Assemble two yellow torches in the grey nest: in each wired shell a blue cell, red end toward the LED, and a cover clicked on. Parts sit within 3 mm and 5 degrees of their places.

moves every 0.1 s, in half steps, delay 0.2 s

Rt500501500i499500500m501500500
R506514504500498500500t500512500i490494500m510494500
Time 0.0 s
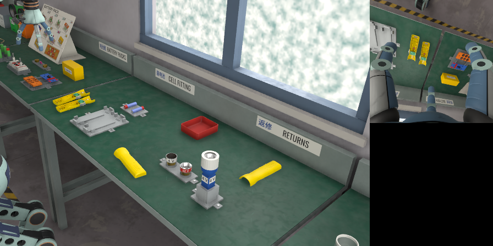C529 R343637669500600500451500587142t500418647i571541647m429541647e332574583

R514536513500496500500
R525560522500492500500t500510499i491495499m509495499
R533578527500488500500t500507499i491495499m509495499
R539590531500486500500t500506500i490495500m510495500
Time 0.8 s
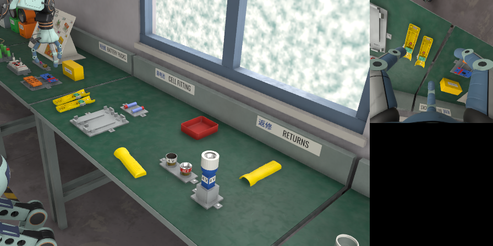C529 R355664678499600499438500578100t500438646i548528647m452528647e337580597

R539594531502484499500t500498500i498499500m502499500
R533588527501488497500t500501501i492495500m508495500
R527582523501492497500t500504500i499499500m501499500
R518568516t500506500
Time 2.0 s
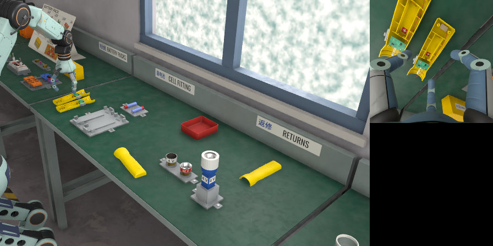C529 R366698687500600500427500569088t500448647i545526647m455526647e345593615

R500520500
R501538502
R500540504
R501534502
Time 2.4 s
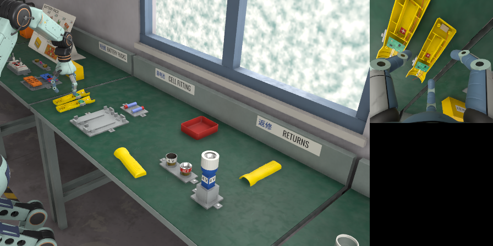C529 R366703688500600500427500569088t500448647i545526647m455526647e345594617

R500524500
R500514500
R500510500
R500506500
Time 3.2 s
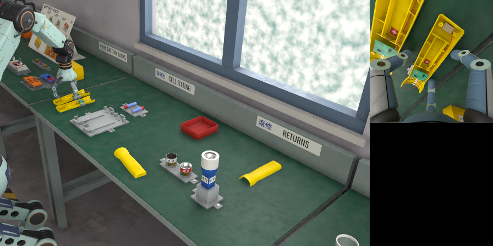C529 R366709688500600500427500569088t500448647i545526647m455526647e346597620

Rt500512500i490494500m510494500
hold
Rt500512500i490494500m510494500
Rt500507500i493496500m507496500
Rt500505499i495497499m505497499
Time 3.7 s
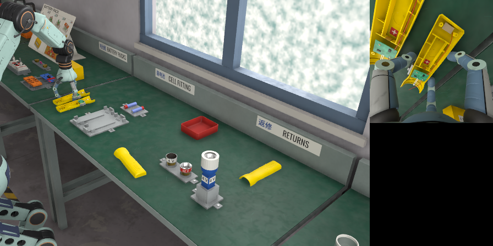C529 R366709688500600500427500569066t500460647i536521647m464521647e346597620

Rt500507498i491495498m508495498
Rt500510497i489493497m511493497
Ri490493497
Rt500512497i490491497m510493497
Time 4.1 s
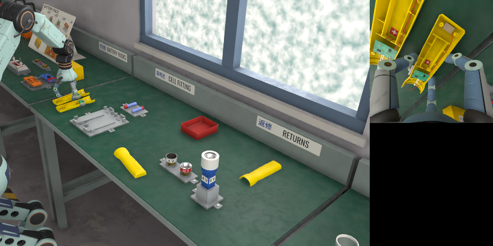C529 R366709688500600500427500569057t500462646i530519646m470519646e346597620

Rt500513497m508492497
Rt500512497i492493497m508492497
hold
hold
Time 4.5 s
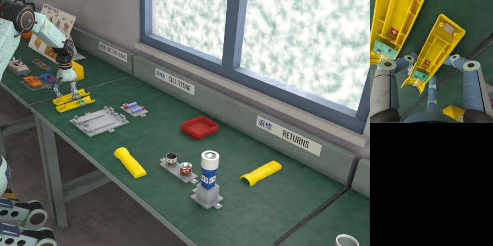C529 R366709688500600500427500569052t500462646i527519645m473519645e346597620

R500476500
R502452499
R503444497
R507446491
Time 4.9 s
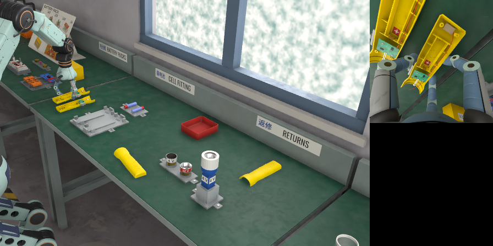C529 R366704688500600500427500569052t500462646i526519645m474518645e346595618

R513454484
R518464477
R527474467498502501500i495492498
R535482459
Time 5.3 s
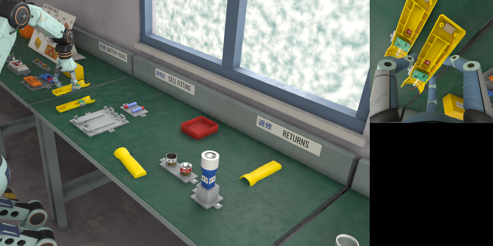C529 R368694684500600500427500569052t500462646i526519645m474518645e345590612

R541488449498504501500
R548496440498504501500
R557500430498504501500i494493498
R564498422498506501500
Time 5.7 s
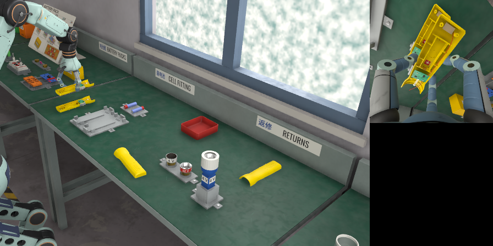C529 R377691673499600499429500571052t500462646i526518645m474518645e347587605

R564498420496506500500
R564500420496504500500
R560502426497504499500
R554504433
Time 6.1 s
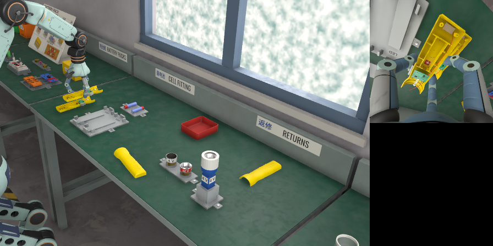C529 R391691656499600498432501573052t500462646i526519645m474518645e350584596

R545512443497502499500
R536518456
R521524473
R512526486
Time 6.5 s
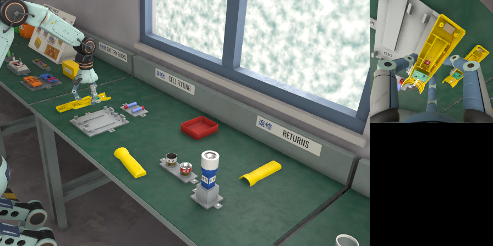C529 R402694643499600497433501574052t500462646i526519645m474518645e353584592

R504522494
R501516497
R500510500
hold
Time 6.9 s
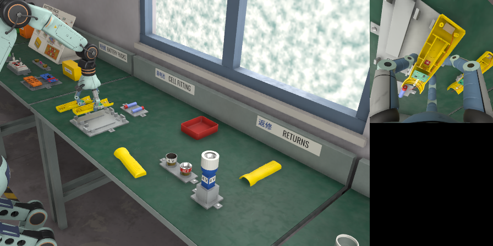C529 R403699641499600497433502574052t500462646i526519645m474518645e355585593

R498502501
hold
hold
hold
R499508503495498504500
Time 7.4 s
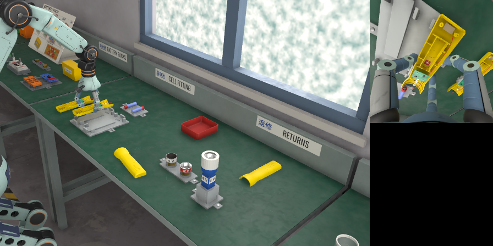C529 R403699641499600497433502574052t500462646i526519645m474518645e355585594

R499516503492498508500
R499520503494498507500
R500516500497500503500
R503514501498500501500
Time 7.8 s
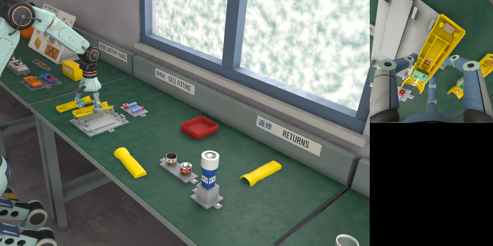C529 R403702642495600493432502573052t500462646i526519645m474518645e357588596

R504512505
R502512504503500497500
R500512500507500495500
R499510498506500493500
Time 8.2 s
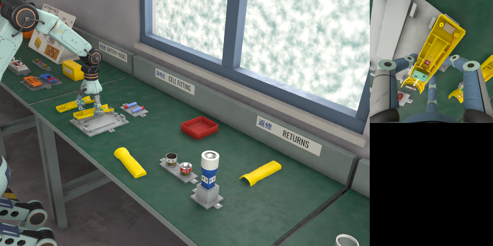C529 R403705642496600493432502573052t500462646i526519645m474518645e359589598

R499508498504500494500
hold
hold
Rt500509498i495495498m505495498
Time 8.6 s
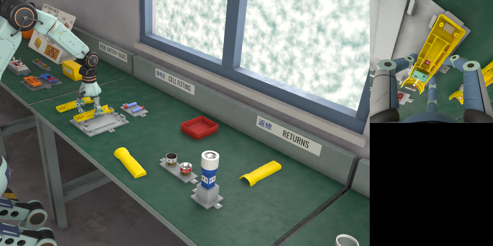C529 R403707642499600496432502574052t500462646i526519645m474518645e358588597

R500498500t500503500i498498500m502498500
R500496500t500499500i501500500m499500500
R500492500t500497500i503501500m497501500
R500476500t500495500i505502500m495502500
R498456501t500485500i518508501m482508501
